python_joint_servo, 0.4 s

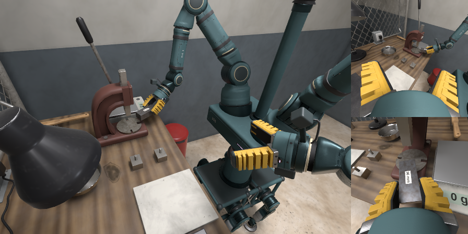R joints 13 24 -12 142 137 42 -6, 487 -235 86, 77 31 -56, 37 -93 -1, 38. L joints 29 0 -8 123 61 74 49, 430 280 316, 49 -83 -27, -86 -50 0, 87. Torso joints 100. Camera 699 489 597, -35 -72 -60, -91 41 5
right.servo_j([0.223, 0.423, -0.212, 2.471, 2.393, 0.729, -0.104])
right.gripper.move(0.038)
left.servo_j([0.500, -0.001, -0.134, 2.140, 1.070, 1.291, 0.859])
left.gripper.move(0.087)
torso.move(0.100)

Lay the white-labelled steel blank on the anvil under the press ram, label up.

right.servo_j([0.188, 0.454, -0.218, 2.460, 2.508, 0.756, -0.137])
right.gripper.move(0.003)
left.servo_j([0.500, -0.002, -0.135, 2.141, 1.069, 1.292, 0.858])
